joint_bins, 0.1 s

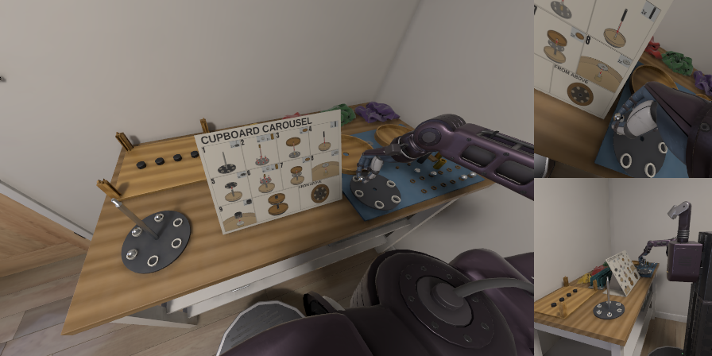R joints 79 113 -83 115 95 -59 22, 306 -445 133, -15 26 -95, 94 -25 -22, 6, tips 13 27 104, 13 54 105, 6 38 53, -9 35 47, -18 35 43. Torso joints 649. Base. Head -26 49. Camera 119 -38 527, 59 -29 -75, -45 -90 0

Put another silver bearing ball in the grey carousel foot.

128 122 132 135 133 126 128 0 128 128 128 128 128 128 128 128 128 128 128 128 128 128 128 128 128 128 128 128 128
